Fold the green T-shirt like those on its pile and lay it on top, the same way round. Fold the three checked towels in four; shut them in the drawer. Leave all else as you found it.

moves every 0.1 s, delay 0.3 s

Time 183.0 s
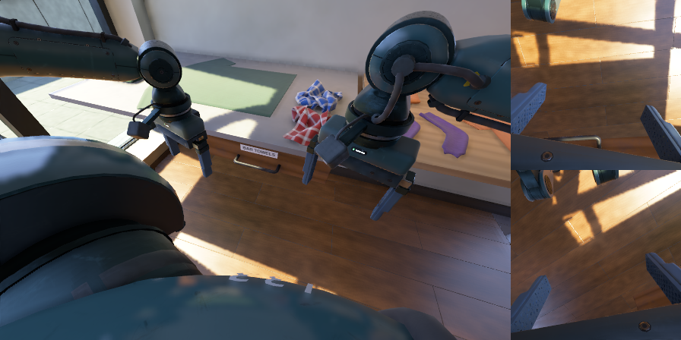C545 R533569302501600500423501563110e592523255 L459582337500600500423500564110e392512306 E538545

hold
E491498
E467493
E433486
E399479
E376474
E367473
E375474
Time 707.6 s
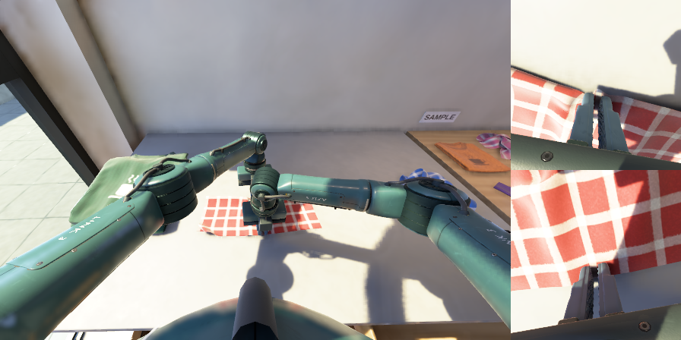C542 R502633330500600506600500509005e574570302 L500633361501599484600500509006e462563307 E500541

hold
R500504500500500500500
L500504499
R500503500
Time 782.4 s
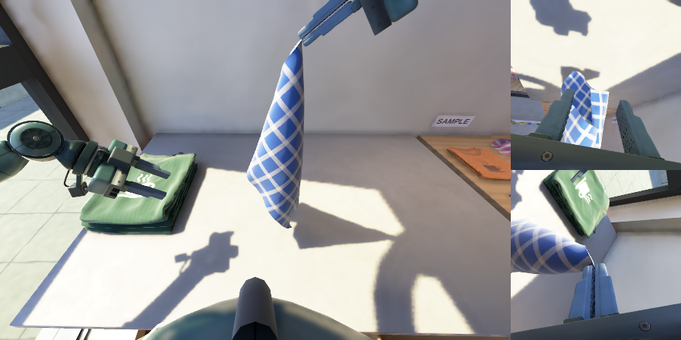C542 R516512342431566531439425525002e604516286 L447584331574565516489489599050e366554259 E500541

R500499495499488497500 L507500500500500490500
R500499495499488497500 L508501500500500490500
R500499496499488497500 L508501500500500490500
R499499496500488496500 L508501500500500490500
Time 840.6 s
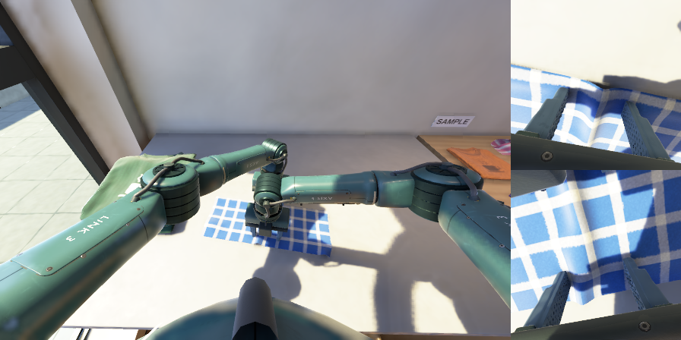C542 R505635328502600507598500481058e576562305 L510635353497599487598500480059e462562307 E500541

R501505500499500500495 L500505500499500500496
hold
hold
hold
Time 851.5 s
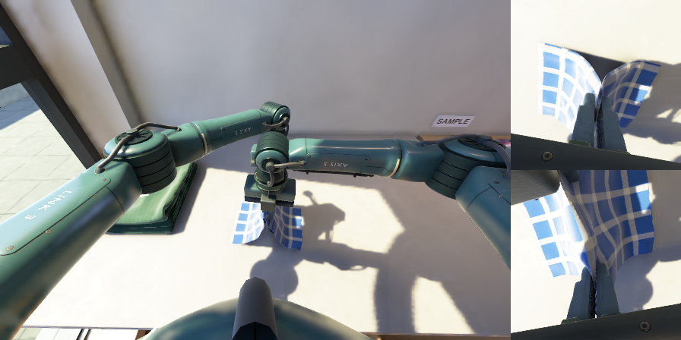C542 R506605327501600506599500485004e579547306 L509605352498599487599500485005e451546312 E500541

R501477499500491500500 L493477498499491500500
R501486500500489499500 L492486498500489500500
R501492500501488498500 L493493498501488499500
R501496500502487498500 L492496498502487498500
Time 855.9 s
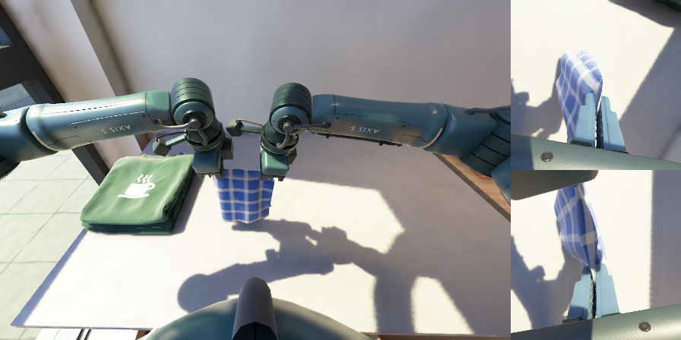C542 R502585339484594530502470595004e584538304 L477584340505595531502469595004e401538303 E500541

B471502500
B459502499
B450502499
B442503500
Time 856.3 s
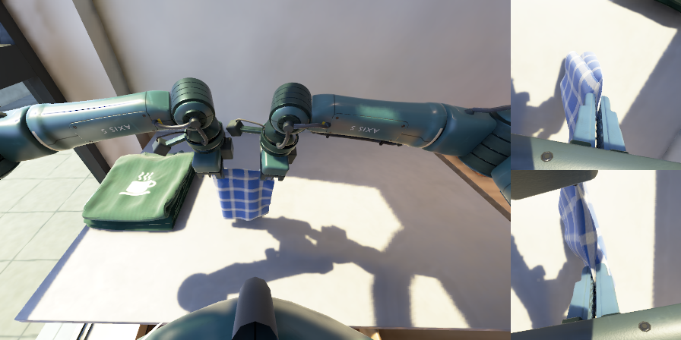C542 R502585339484594530502470595004e584538304 L477585340505595530502469595004e401538303 E500541

B436504500
B433504500
B433503499
B434503500
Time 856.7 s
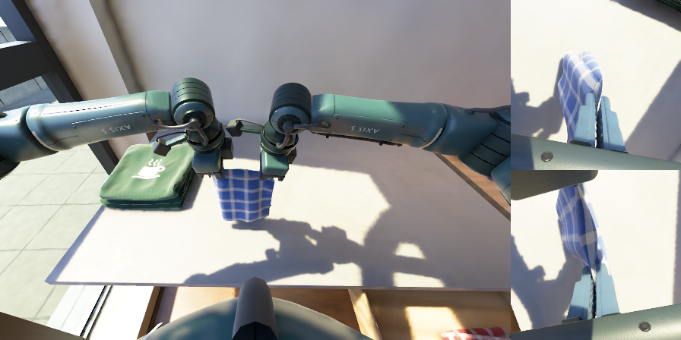C542 R502585339484594530502470595004e584538304 L477585340505595531502469595004e401538303 E500541

L500501501 B438503500
B444503500
B453502499
B463502499
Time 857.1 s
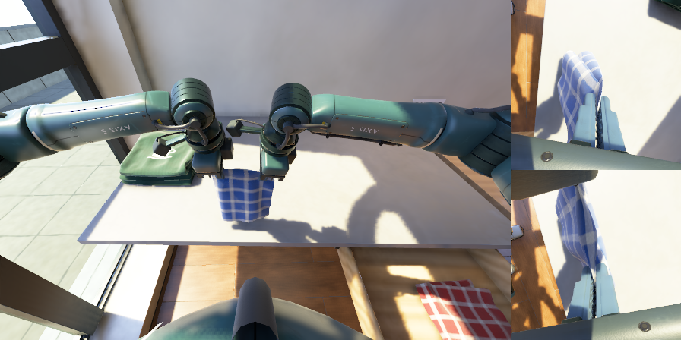C542 R502585340484594530502470595004e584538305 L477584340505595531502469595004e401538304 E500541

B474501500
B486501500
B494499500
B494493500
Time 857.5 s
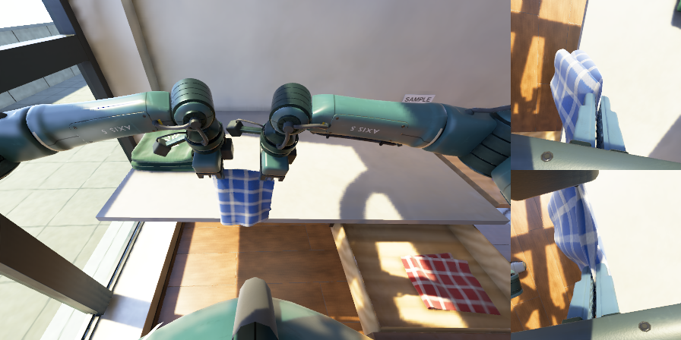C542 R502585340484594530502469595004e584538305 L477584340505595531502469595004e401538304 E500541

B487486500
B479479500
B472473500
B468468500
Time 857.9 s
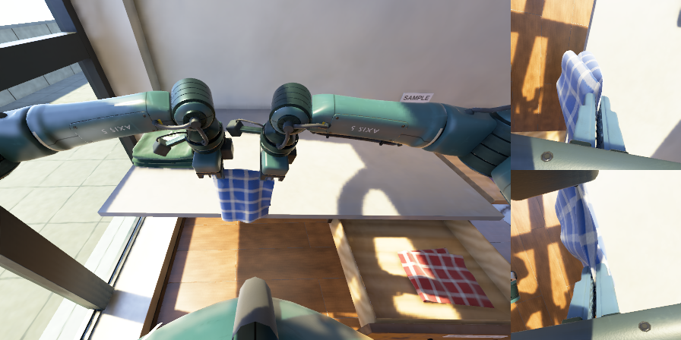C542 R502585339484594530502470595004e584538304 L477585340505595530502470595004e402538303 E500541

B466466500
B466466500
B467467501
B470470501
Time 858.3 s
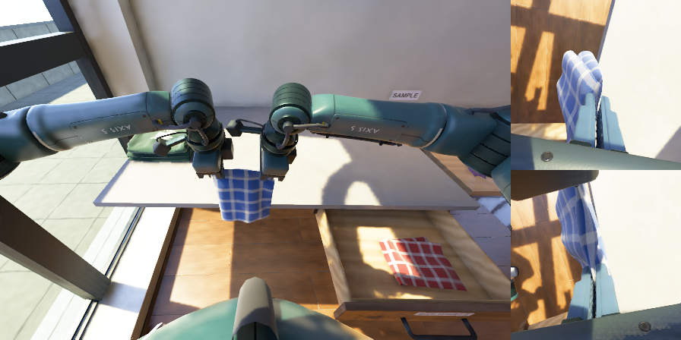C542 R502585339484594530502470595004e582538306 L477585340505595531502469595004e400538305 E500541

B475475500
B481480500
B488487500
B495495500
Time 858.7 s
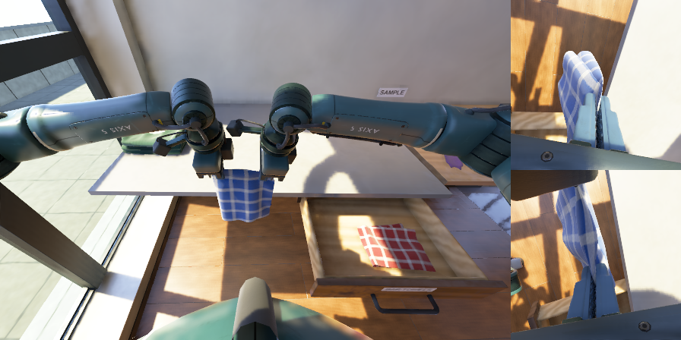C542 R502585340484594530502470595004e582538306 L477584340505595531502469595004e400538305 E500541

B499497500
B500495500
B500490500
B499485500
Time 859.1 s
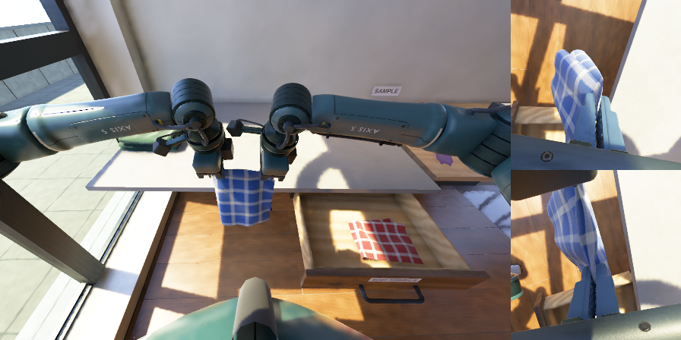C542 R502585340484594530502470595004e584538304 L477584340505595531502469595004e401538304 E500541

B499480500
B498476500
B498473500
B498470500
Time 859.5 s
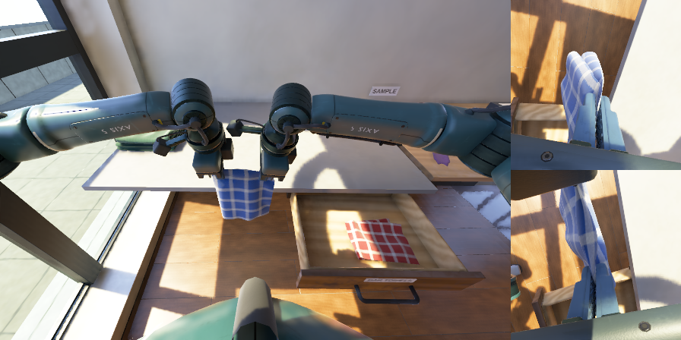C542 R502585339484594530502470595004e583538304 L477585340505595531502469595004e401538304 E500541

B498468500
B498466500
B498463500
B498462500
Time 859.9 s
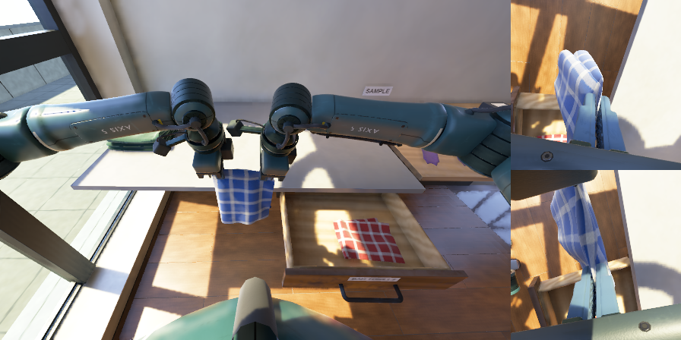C542 R502585339484594530502470595004e584538304 L477585340505595531502469595004e401538303 E500541

B498461500
B498461500
B498461500
B498462500
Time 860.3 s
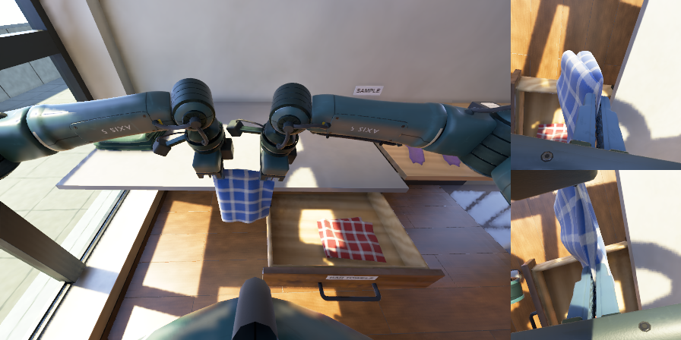C542 R502585340484594530502470595004e582538304 L477585340505595531502469595004e399538304 E500541

B498463500
B498464500
B498466500
B498469500
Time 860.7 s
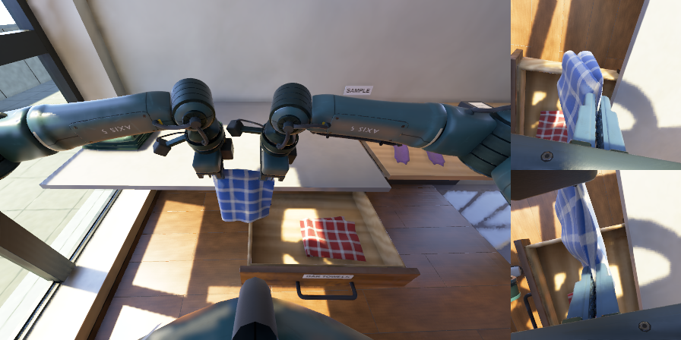C542 R502585340484594530502470595004e584538304 L477585340505595531502469595004e401538303 E500541

B499472500
B499476500
B499479500
B499483500
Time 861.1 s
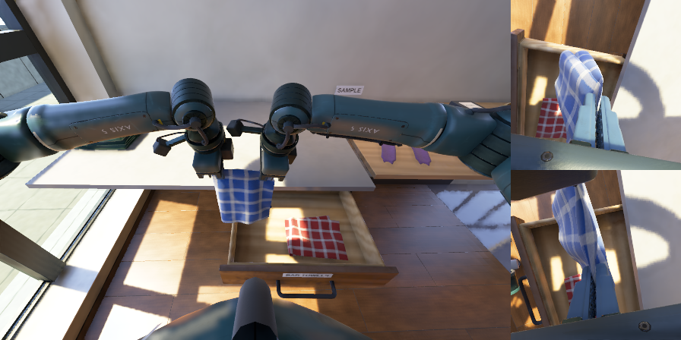C542 R502585340484594530502470595004e584538304 L477585340505595531502469595004e401538304 E500541

B499487500
B500492500
hold
hold
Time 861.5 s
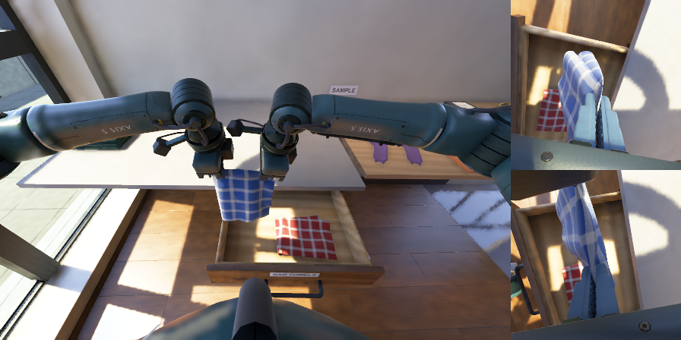C542 R502585340484594530502470595004e584538304 L477585340505595531502469595004e401538303 E500541

hold
hold
hold
R500500500 L500500500
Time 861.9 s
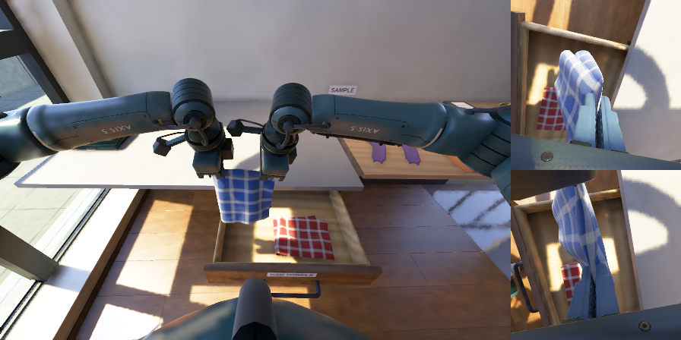C542 R502585339484594530502470595004e584538304 L477585340505595531502469595004e402538303 E500541

hold
hold
hold
hold
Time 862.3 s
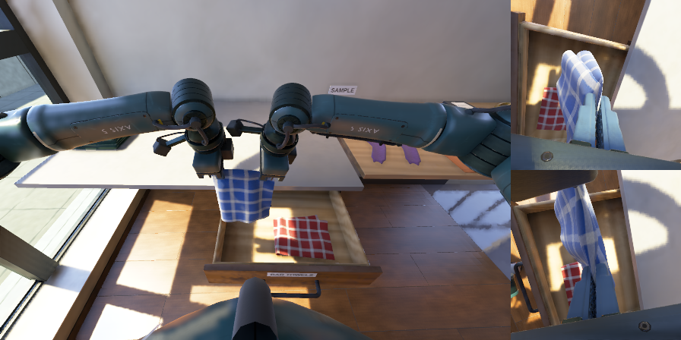C542 R502585339484594530502470595004e584538304 L477585340505595531502469595004e402538303 E500541

hold
hold
hold
R501501505 L500501506
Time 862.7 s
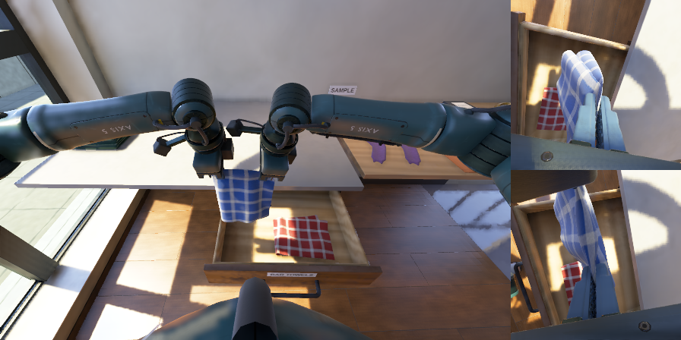C542 R502585340484594530502470595004e584538304 L477585340505595531502469595004e402538303 E500541

R502503512 L501503512
R502506519501500500500 L502507519
R503508523 L502509523
R503510524 L502510524501500500500
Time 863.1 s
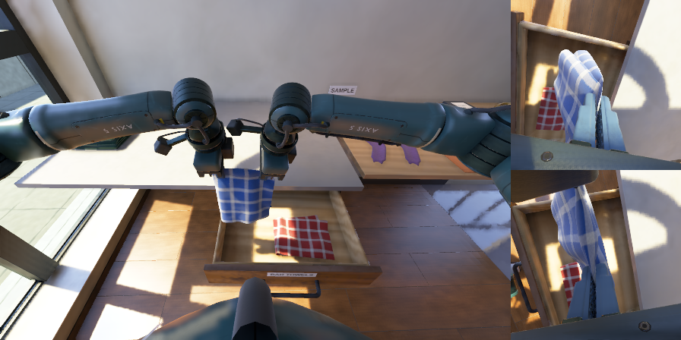C542 R502585341484594530502470595004e584538304 L477585342505595531502469595004e402538304 E500541

R503510524501500500500 L502510524
R502512523 L502512523
R502513522501500500500 L502513522501500501500
R502513520 L501514521
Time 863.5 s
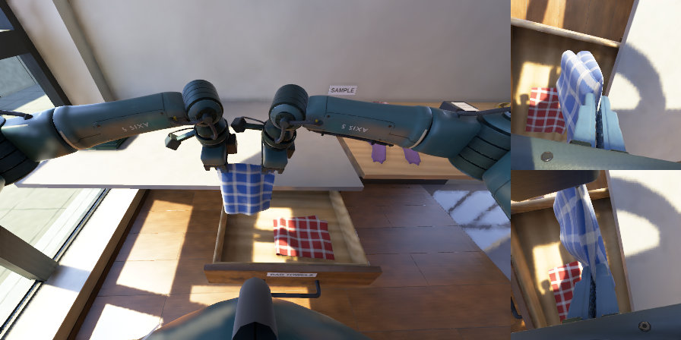C542 R503589351484594531502469595004e582541305 L479589352505595531502469595004e406541306 E500541

R501514519502500501500 L501514519501500500500
R501515518 L500515518
R501516517 L499516517501500500500
R500518517 L500518516
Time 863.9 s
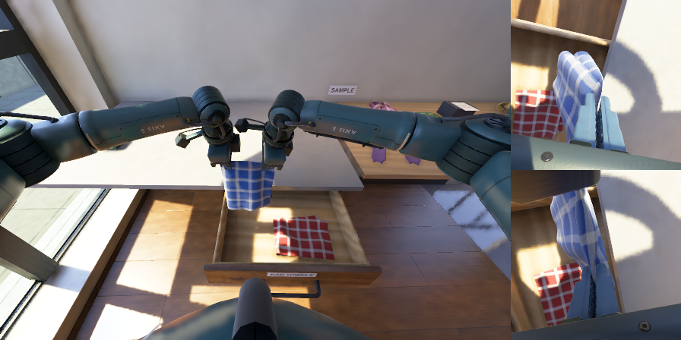C542 R504595360484593532503468595004e580544306 L479595361504595531503469595004e411543308 E500541

R500520516 L499521516501499500500
R501521515501500500500 L499522516
R501522514 L500523514501500500500
R501523513 L499523512
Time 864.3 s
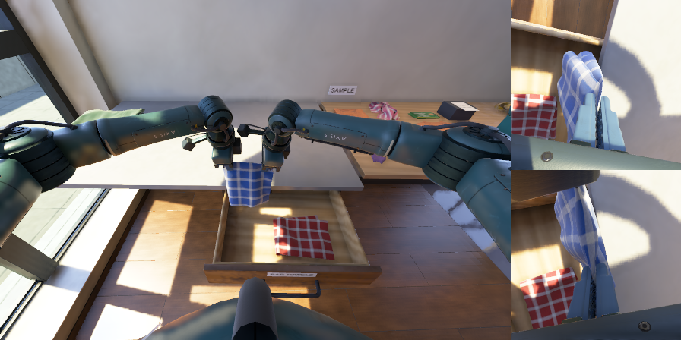C542 R504602367483593533503467595004e576548307 L480602368505595532503468595004e414547309 E500541

R501524511501500499500 L499524511
R500524508 L499524509502499500500
R500524506502500500500 L499525506
R501525504 L499525504502500501500
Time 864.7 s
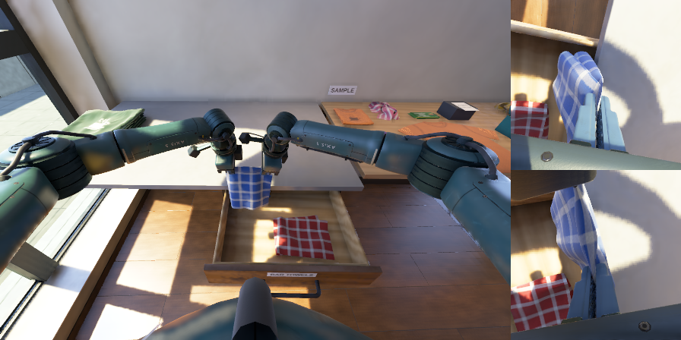C542 R504611372483593533503467594004e574552307 L480611373505594533503467594004e417551309 E500541

R501525501502500500500 L499525502
R501523496 L499523496502500500500e498506498
R500520490502500500500 L499521489502499500500e493506496
R500518484502500500500 L499518485502499500500
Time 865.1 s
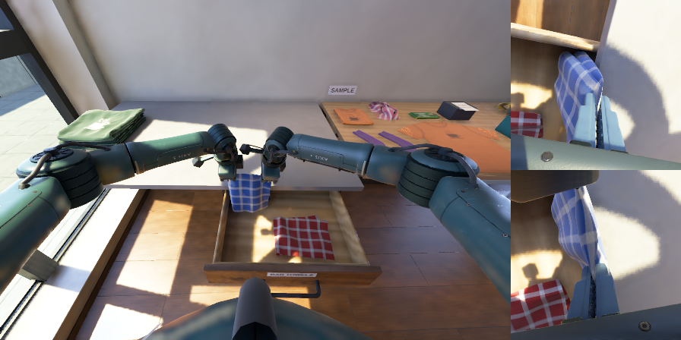C542 R504622374484592535503465593004e570558307 L480622375504594535503465594004e420557309 E500541

R500518481 L499517483502499500500
R501517481501500500500 L499517481
R501516481501500500500 L499517481501500500500
R500516480501500500500 L499516481501500501500
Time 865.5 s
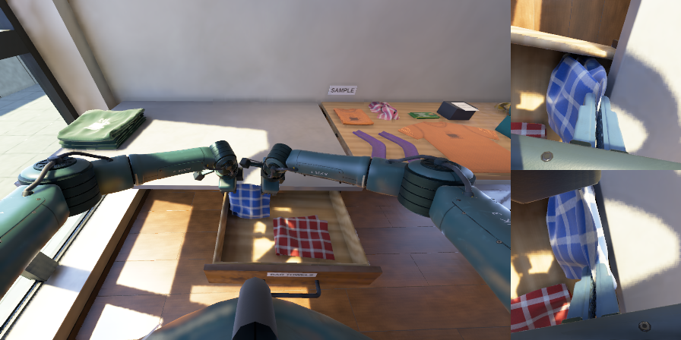C542 R504629370484591537503462593004e572561306 L480629371505593537502463593004e418560308 E500541

R500516480501500500500 L499516481
R500515480 L499516480
R500514480501500500500 L499516480501500500500
R501514479 L499515480
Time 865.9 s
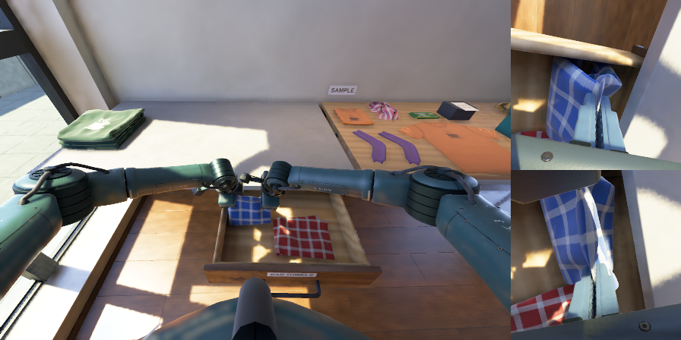C542 R504637361484591539503461592004e576566303 L480637361505592539503461592004e414564305 E500541

R501514479 L499515479
R500515479501500499500e503506496 L499514480e494517490
R500515479 L499515479501499501500e494523487
R500514480501499500500 L499515480e494524485
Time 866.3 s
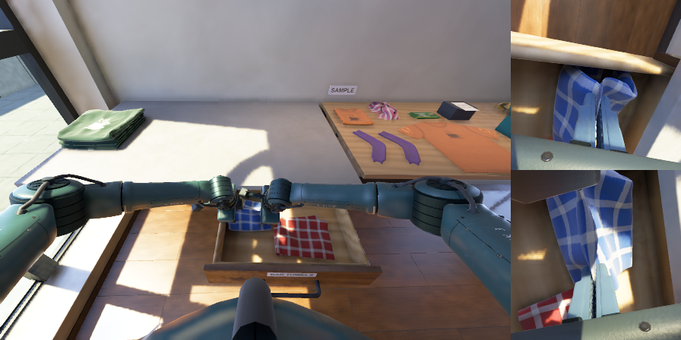C542 R504643352483590540503460592004e578569301 L479643353505592540503460592004e411568303 E500541

R500515479 L499516479e494523484
R500513479501500500500 L499514479501500500500e494521484
R500511478 L499512479e495516487
R501508479 L499508480e495511490
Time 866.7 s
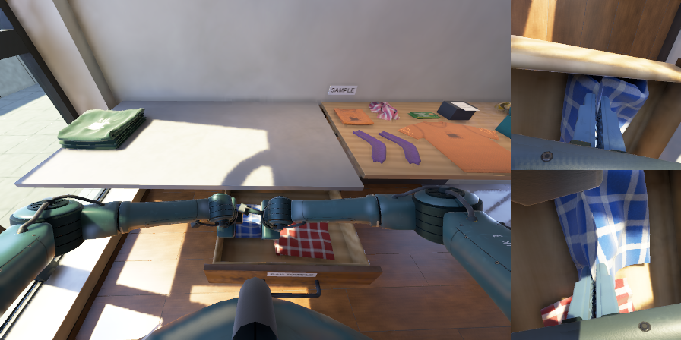C542 R503650344483590541502458591004e580573299 L479649344505591541502459591004e409578297 E500541

R501505481 L499506482e496510490
R500503485 L499504486e497509491
R500502490 L499502490501500501500e498507493
R501501495 L499501495
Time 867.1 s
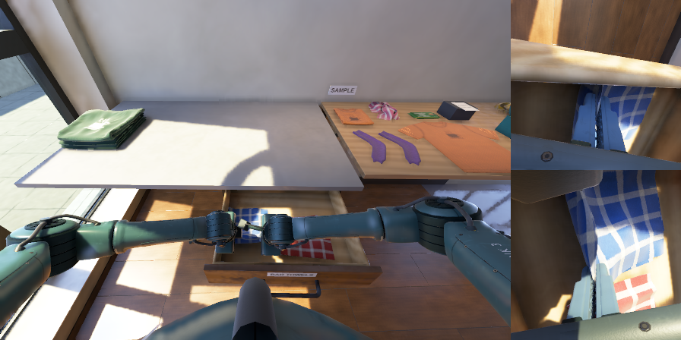C542 R503653335484589542503458591004e581576296 L479653336505591541502458591004e406583292 E500541

hold
hold
hold
R501500499499500500500 L499501499498499500500
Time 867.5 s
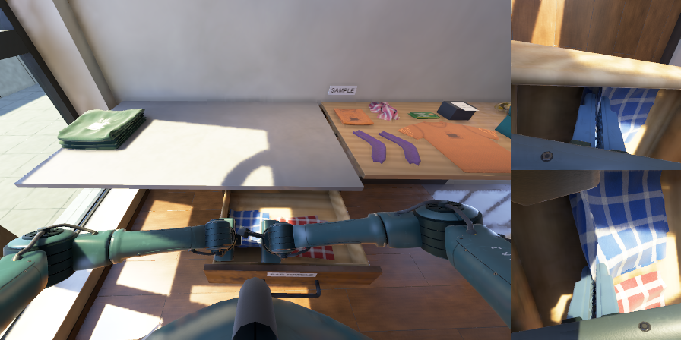C542 R503654332484589542503458591004e581577296 L479654333505590542503458591004e406585290 E500541

R501500497497500500500 L500501497496499500500
R501501495494500500500 L500501495494500500500
R501501494492500499500 L499502494492500501500
R501502494492500499500 L499503493491499501500
R501503493492499500500 L499504493491499500500
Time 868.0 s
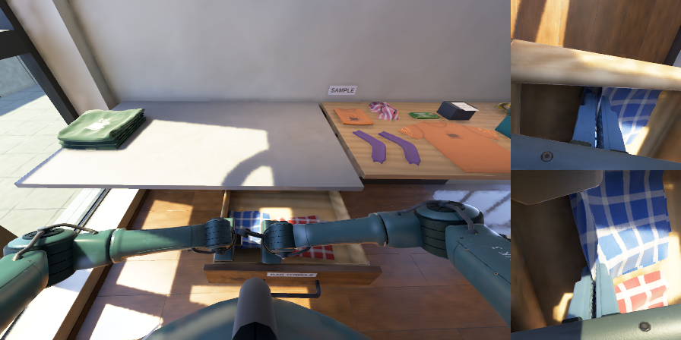C542 R503654331483590539503461592004e582577296 L479654332505592539502461592004e406585290 E500541

R501504492492499500500 L500505493492499500500
R501505492491500500500 L500506492492500500500
R500506493492500500500 L499507492492500500500
R500507494493500500500 L499507493493500500500
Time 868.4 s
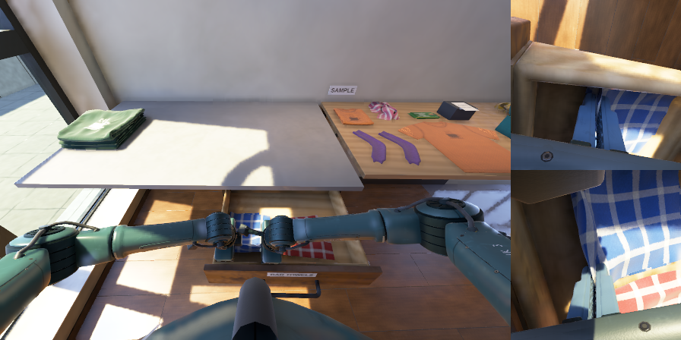C542 R503656328483595527502473596004e581576296 L479655329504596526502474596004e407585291 E500541

R500506495495500500500 L499507495495499501500
R501505496496500500500 L500506496496500501500
hold
R500501499 L499501499499500500500
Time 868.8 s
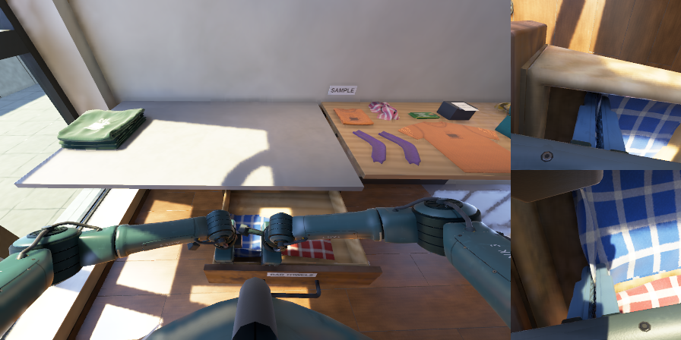C542 R503658325483597518503482598004e580577297 L479658326504598517502483598004e408586291 E500541

hold
hold
hold
R501500500500500499515 L500501500500499500515
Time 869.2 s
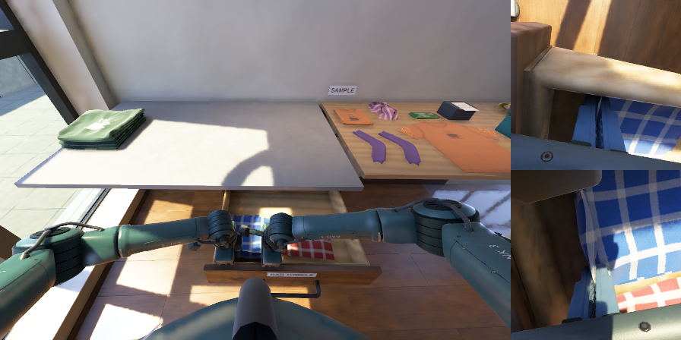C542 R503659325483597516503484599004e580577296 L479659325504599516503484599004e408586291 E500541

hold
R500500500500500500500 L500500500
hold
hold
hold
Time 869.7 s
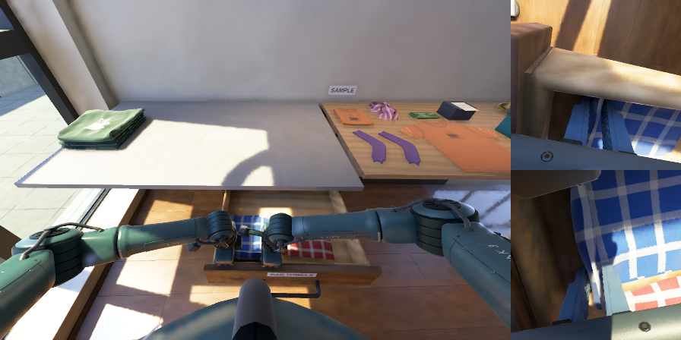C542 R503659325484597516503484599019e580577297 L478659325504599516502484599019e408586291 E500541

R499495499 L501495499500501500500
R499489498 L501489499
R499482498501500500500 L500482498501501500500
R500478497502500500500 L500478497502501500500e493490503
R500476496504500500500 L500476496504500500500e492490503
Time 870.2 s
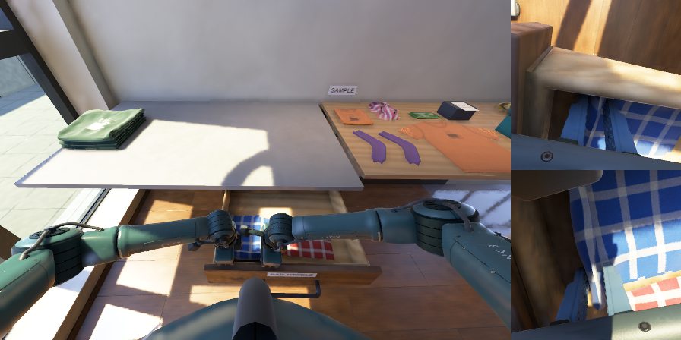C542 R503658324483597516503484599019e580577297 L479658325504599516502484599019e408586291 E500541

R501475494505500500500 L500476495505500500500
R501475494505500500500 L499476494504500500500
R501476495504500500503 L498476495504500500503
R502477495 L498476495503500499500
